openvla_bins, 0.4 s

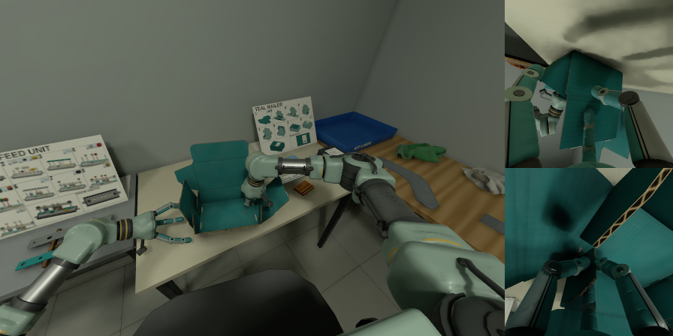R -9 140 718, -13 63 77, -98 1 -18, 0, tips 0 -6 144, 2 7 145, -7 4 146. L -256 186 607, 72 3 70, -68 24 69, 72, tips 0 13 146, 69 -40 147, -34 -19 146. Base. Camera 1412, 0 -76 -65

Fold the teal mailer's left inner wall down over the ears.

128 128 128 128 128 128 77 128 128 128 128 128 128 128 128 128 149 126 131 126 119 131 133 128 128 128 128 128 128 127 127 129 128 128 128
